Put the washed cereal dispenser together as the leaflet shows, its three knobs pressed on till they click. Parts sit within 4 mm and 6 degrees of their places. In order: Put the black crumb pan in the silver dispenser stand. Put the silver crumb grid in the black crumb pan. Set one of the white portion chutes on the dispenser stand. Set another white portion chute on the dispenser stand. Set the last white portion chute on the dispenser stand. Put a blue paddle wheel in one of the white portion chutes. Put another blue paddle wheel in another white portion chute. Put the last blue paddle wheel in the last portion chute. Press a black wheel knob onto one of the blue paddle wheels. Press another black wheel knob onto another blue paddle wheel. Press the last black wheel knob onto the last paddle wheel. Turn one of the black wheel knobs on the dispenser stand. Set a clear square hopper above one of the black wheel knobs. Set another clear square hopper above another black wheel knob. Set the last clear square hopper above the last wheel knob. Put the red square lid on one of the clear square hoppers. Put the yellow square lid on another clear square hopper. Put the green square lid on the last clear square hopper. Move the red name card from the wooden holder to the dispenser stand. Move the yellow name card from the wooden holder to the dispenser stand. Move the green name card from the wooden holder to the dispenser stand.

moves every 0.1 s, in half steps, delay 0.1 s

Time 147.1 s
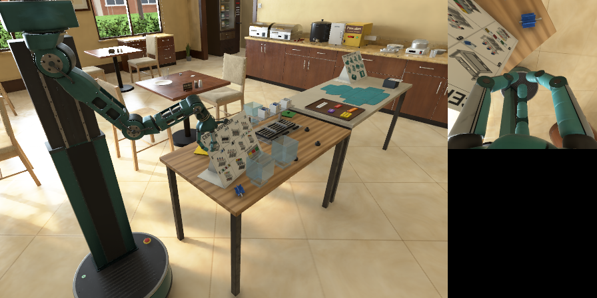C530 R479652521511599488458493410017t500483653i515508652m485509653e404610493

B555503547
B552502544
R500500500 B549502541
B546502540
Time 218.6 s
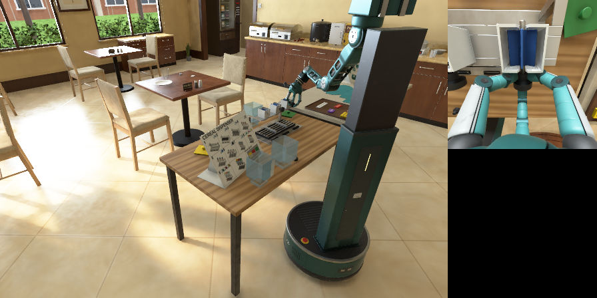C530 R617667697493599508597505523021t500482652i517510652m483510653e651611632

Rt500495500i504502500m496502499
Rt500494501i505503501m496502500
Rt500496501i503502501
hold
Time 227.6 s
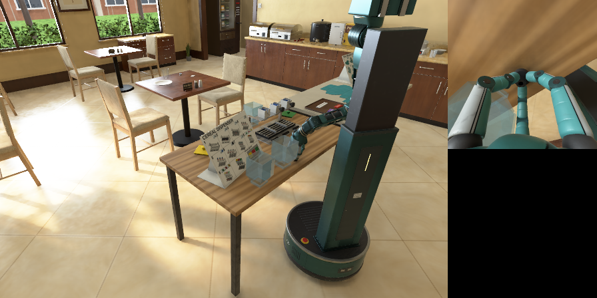C530 R601706585494600496585503447015t500486652i514508653m485508652e679624587

Rt500508496i486492491m512494494
hold
hold
Rm512494494
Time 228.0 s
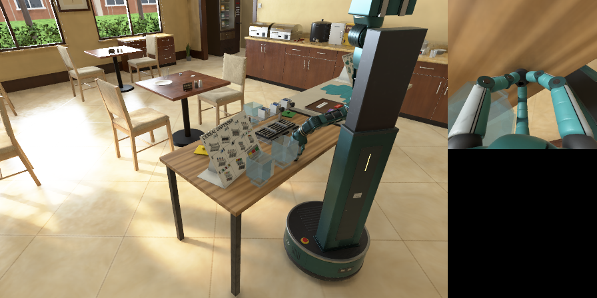C530 R601707585494600496585503447015t500485651i514508653m486508651e679624587

hold
hold
R500486500
R501470502
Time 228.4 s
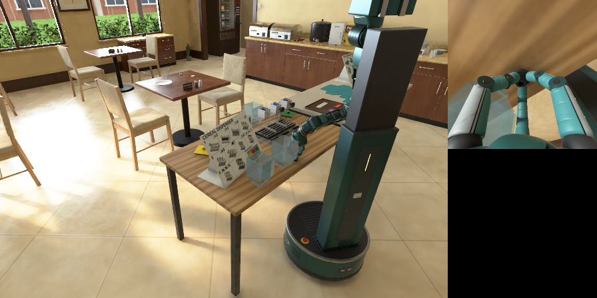C530 R601706585494600496585503447015t500485651i514508653m486508651e679624587

R505460504506496499500
R509458511516490495500
R516468523529480490500
R523482535540472485500i485492491m512494494
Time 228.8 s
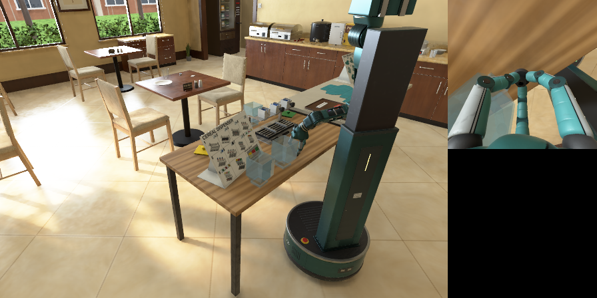C530 R602698587496600505588506452015t500485651i514508653m486508651e682623589

R529494541545470482500m512494494
R534504545546470479500m512495495
R538510552547470477500m512495495
R543510556547470474500m512495494
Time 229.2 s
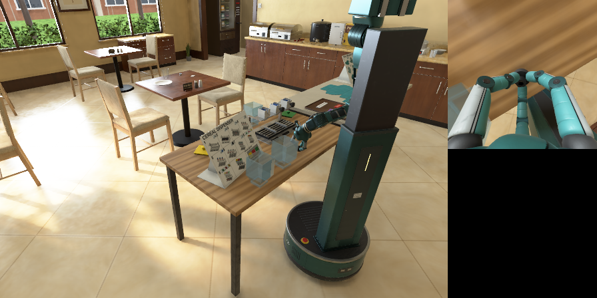C530 R609697597505592538597504476015t500485651i514508653m485508652e682623592

R547506558546472472500m512495494
R548502560545474470500m512495494
R546500557544476469500m512495494
R543498551543476467500t500508497i485492491m512495494
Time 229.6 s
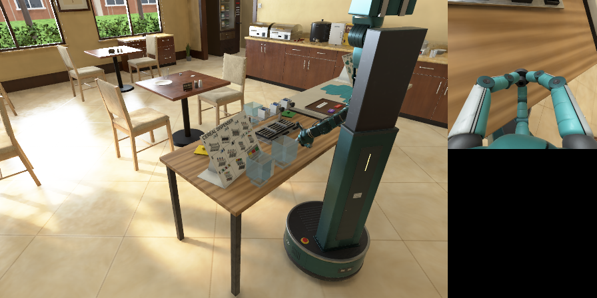C530 R620697611512571569599487496015t500485651i514508653m485508652e683622595

R538502547542478465500m512495494
R535510542541480464500m512495494
R527522533533486469500t500508496m512495494
R519530524523492477500i485492490m512495494
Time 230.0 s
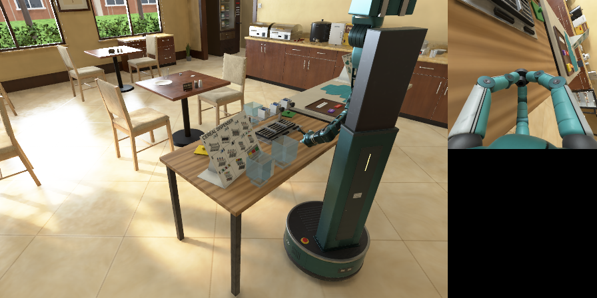C530 R628698622515542590592461503015t500485652i514508653m485508652e680623596

R509532511512496486500t500509496i484491490m513494494
R504530502t500510495i482490488m515493492
R502520499t500511495i481490488m516493492
R500508500m516493492
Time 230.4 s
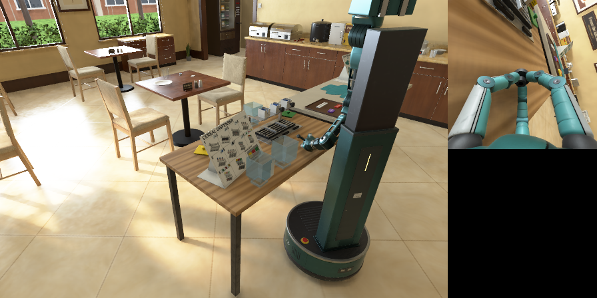C530 R630704624515533593588452502015t500485652i514508653m485508652e673625592

Ri481490488m516493492
Rm516493492
Rm516493492
Rm516493492
R500502500m516493492
R500506500503500501500m516493492
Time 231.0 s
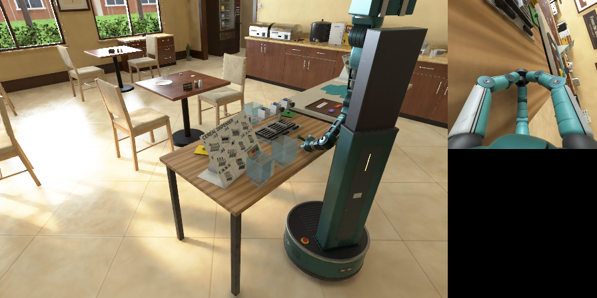C530 R630705624516533593588453502015t500485652i514508653m485508652e672625591

R500510500507500500500m516493492
R499512498506500499500i481490488m516493492
R499512498506500499500i481490488m516493492
Ri481490488m516494492
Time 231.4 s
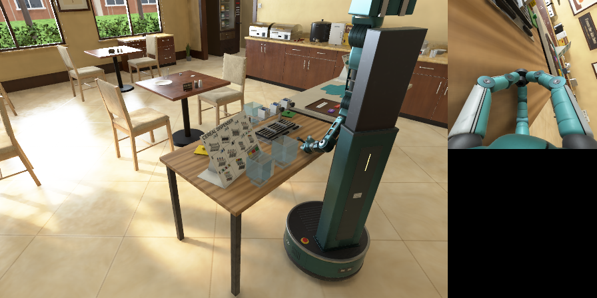C530 R630707624516529594588452500015t500485652i514508653m485508652e668626589

Ri481490488m516494492
Ri480490488m516494492
Ri480489487m517494491
Rt500508496i485492491m513495494
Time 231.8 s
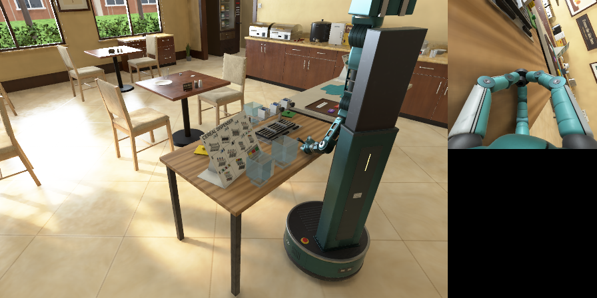C530 R630707624515528595588452500015t500485652i514508653m485508652e665626588

Rt500503499i495497497m504498498
Rt500499500i501500500m499500500
Rt500499500i501501500m499501500
Rt500498500i502501500m498501500
Rt500498500i503502500m498501500
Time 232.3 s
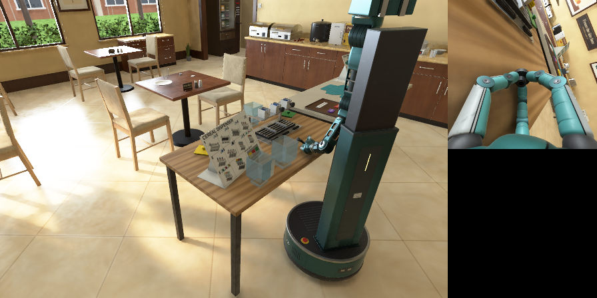C530 R630707624516528595588452500018t500484652i515509653m484509652e665626588

Rt500496500i504502500m497502500
Rt500496500m498501500
hold
Rt500498500
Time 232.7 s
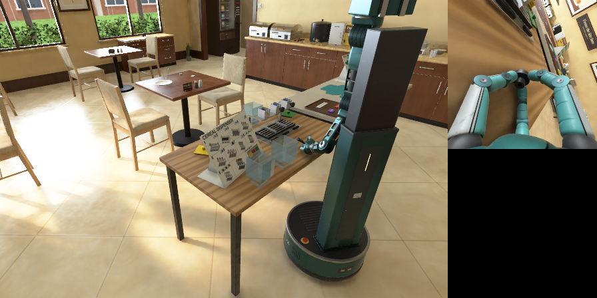C530 R630707624516528595588452500025t500480652i518511653m481511652e665626588

hold
hold
R498494485t500494500i505503500m495503500
R496486470t500492500i507504500m493504500
R496484470498502504500
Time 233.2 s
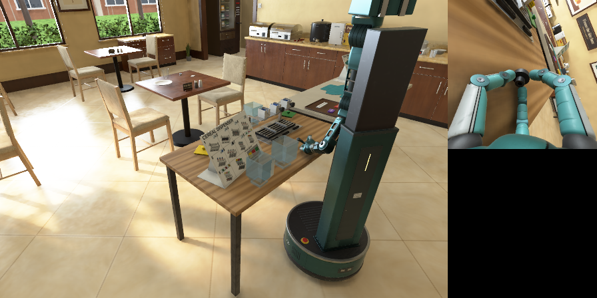C530 R630706622515528595588452500033t500475652i521512653m479512652e665626588

R497486479495506510500
R499488491488514523500
R503488501482524536500
R505488509479530543500
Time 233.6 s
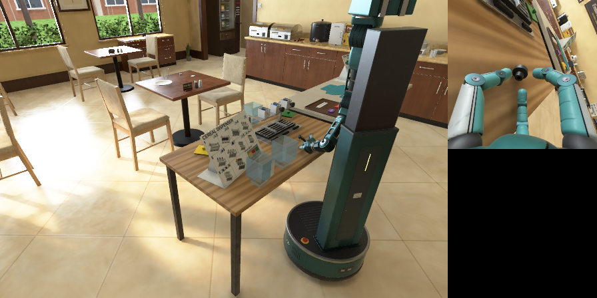C530 R629703618518537591593464496043t500470652i526515653m474515652e668626591

R504488511479534547500
R502488511484538547500
R502490511488540547500
R501490513490542546500
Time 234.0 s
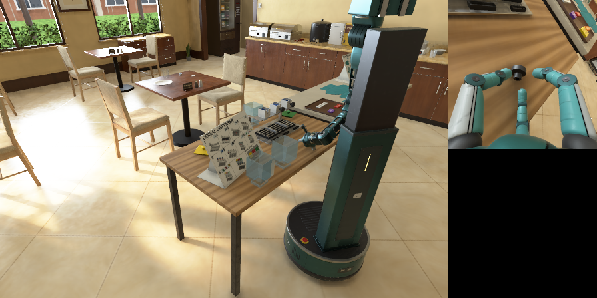C530 R630701620525557578596496472043t500470652i526515653m474515652e676624593

R501490513492544545500
R501490513496546544500
R501490513498548543500
R499492514500548542500
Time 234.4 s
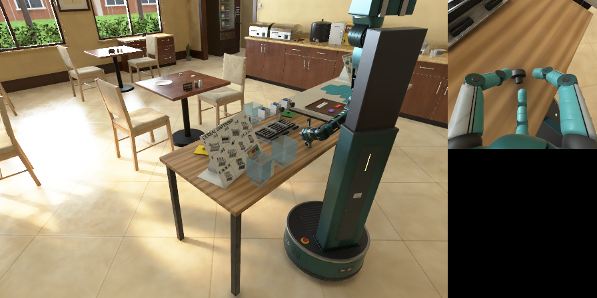C530 R631700623528570565577525441043t500470652i526515653m474515652e679624591

R499492514500548539500
R498492513503548540500
R498492513505550539500
R498494513507550538500
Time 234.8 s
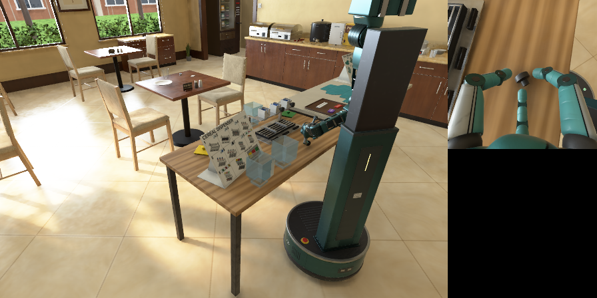C530 R631698625527579556538544419043t500470652i526515653m474515652e677624587

R498494513508550537500
R498494513508550537500
R497494511509550539500
R497496511509550539500
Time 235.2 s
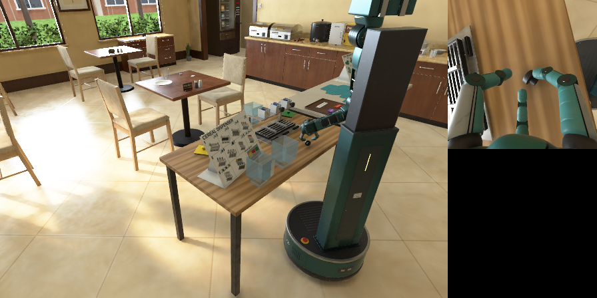C530 R630697628523583550491553416043t500470652i526515653m474515652e673625585

R497496511508550537500
R496496509508550537500
R498498508508550537500
R498498508507552538500
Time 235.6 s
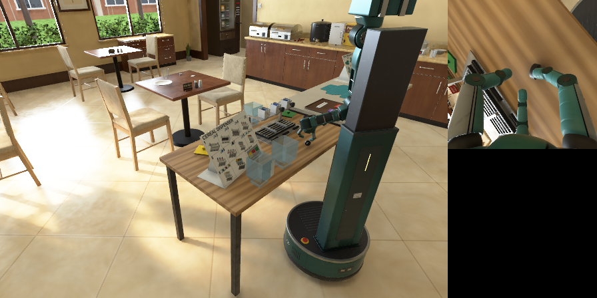C530 R630696630517586548445549432043t500470652i526515653m474515652e669626583

R495498508507552538500
R497498507507550538500
R499498505506550536500
R499500505504552537500
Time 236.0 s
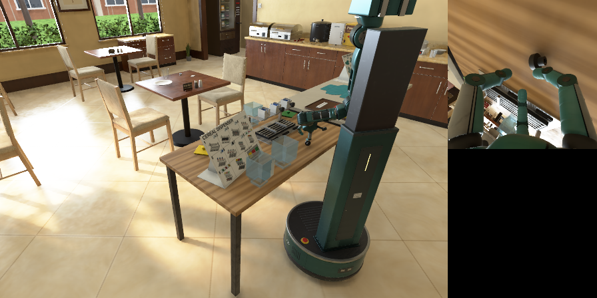C530 R629696632510587548412530463043t500470652i526515653m474515652e667626583

R496500505501552537500
R498500504498552536500
R499500503498552536500
R501502502497554534500
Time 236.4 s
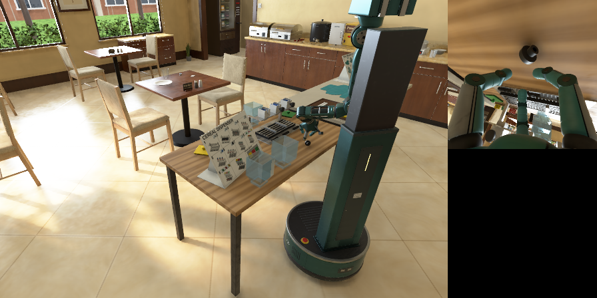C530 R628696632504589546400503502043t500470652i526515653m474515652e666626582

R499502503495554534500
R498502501493554535500
R500502500492554533500
R502502499488554531500
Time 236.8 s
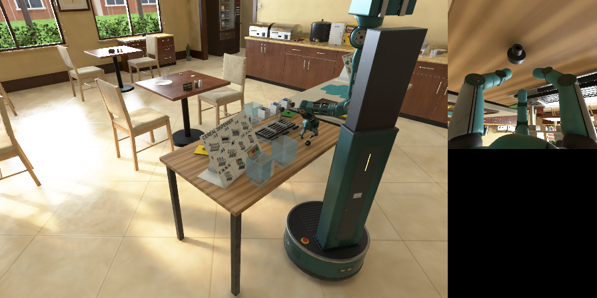C530 R628697633498591542412479543043t500470652i526515653m474515652e666626580

R502502499487554529500
R502502499485556525500
R502504499484556524500
R501504497483556522500
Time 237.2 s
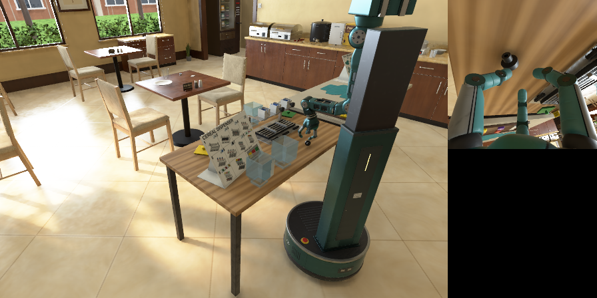C530 R628697632495594534444470577043t500470652i526515653m474515652e665626579

R502504496480556521500
R503502498478558518500
R503502498479558515500
R502504496477558512500
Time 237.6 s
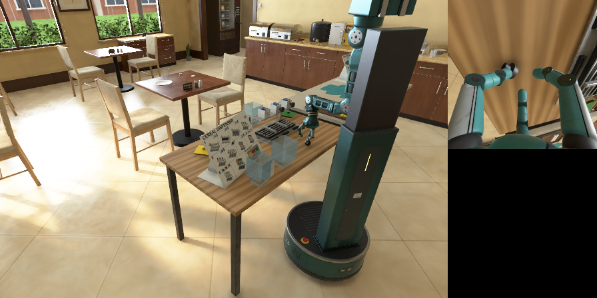C530 R628698631493597522488478597043t500470652i526515653m474515652e663626579

R502506496476558510500
R502504496475558506500
R505504497474558504500
R505504497474558499500
